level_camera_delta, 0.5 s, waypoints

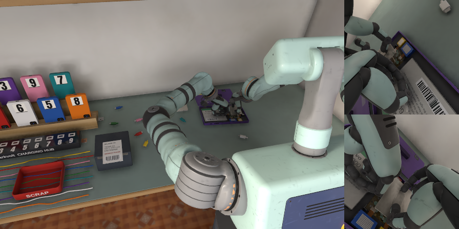R 288 655 837, 0 100 0, -10 0 99, 14, tips 14 21 92, 15 58 92, 5 38 52. L 223 682 823, 0 100 0, -100 0 -10, 0, tips 15 -34 86, 17 -45 86, 5 -36 60. Base. Camera 683, 1 63 77, 100 -1 0

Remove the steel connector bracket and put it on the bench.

R584501509500500500486t501514492i502486493m500500501 L498511500500500500501t500505504i499495504m500500500 B500500500
